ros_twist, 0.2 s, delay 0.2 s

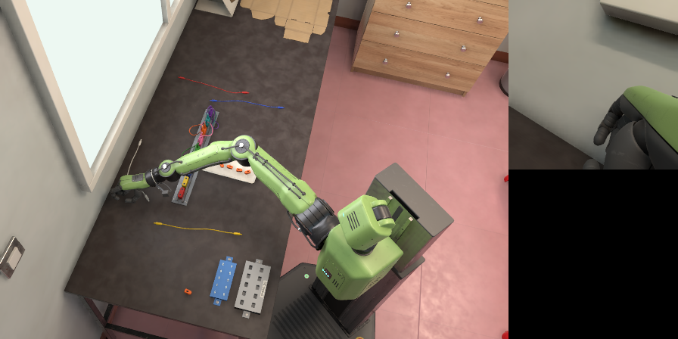R 507 -695 44, 54 -6 -84, 71 -51 49, 9, tips 17 29 106, 18 65 108, 6 43 74, -10 40 66. Base. Camera 731 224 1669, -37 -39 -84, -80 59 7

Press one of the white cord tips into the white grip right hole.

twist: {linear: {x: -0.098, y: 0.012, z: -0.022}, angular: {x: 0.27, y: 0.51, z: 0.42}}
gripper: {position: 0.010}
thumb: {thumb_x: 0.000, thumb_y: 0.000, thumb_z: 0.000}
index: {index_x: 0.000, index_y: 0.000, index_z: 0.000}
middle: {middle_x: 0.000, middle_y: 0.000, middle_z: 0.000}
ring: {ring_x: 0.000, ring_y: 0.000, ring_z: 0.000}
cmd_vel: {linear: {x: 0.000, y: 0.000}, angular: {z: 0.00}}
